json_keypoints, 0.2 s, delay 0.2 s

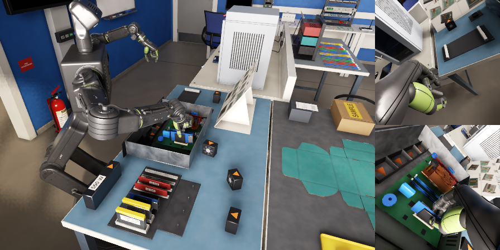R 412 -276 74, 8 -2 -100, 41 91 2, 5, tips 16 37 125, 24 58 126, 7 55 125, -10 43 55, -22 42 51. L 347 401 194, 0 0 -100, -96 26 0, 15, tips 15 -26 124, 15 -68 125, 6 -43 74, -10 -40 66, -21 -39 59. Base. Camera 225 -1188 745, 19 81 -56, 98 -21 3
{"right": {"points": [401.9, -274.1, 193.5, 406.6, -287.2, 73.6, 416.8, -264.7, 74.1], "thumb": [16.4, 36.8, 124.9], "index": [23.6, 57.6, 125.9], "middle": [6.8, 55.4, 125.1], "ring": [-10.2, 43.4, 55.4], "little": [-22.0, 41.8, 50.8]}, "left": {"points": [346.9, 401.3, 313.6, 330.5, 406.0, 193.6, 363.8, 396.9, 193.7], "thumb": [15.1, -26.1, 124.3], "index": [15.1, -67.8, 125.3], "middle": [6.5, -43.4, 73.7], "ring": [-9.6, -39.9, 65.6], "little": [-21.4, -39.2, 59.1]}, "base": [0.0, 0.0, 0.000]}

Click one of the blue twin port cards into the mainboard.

{"right": {"points": [400.7, -274.7, 187.2, 406.5, -286.3, 67.5, 414.7, -268.1, 67.8], "thumb": [23.4, 83.9, 93.3], "index": [19.1, 34.6, 113.8], "middle": [4.1, 30.9, 108.6], "ring": [-10.2, 42.9, 56.9], "little": [-21.1, 41.8, 51.8]}, "left": {"points": [347.4, 400.9, 313.6, 331.1, 405.7, 193.6, 364.2, 396.7, 193.6], "thumb": [15.2, -25.4, 124.7], "index": [15.4, -67.3, 125.0], "middle": [6.3, -43.0, 73.1], "ring": [-9.6, -40.0, 65.8], "little": [-20.9, -39.0, 58.3]}, "base": [0.0, -0.1, 0.000]}
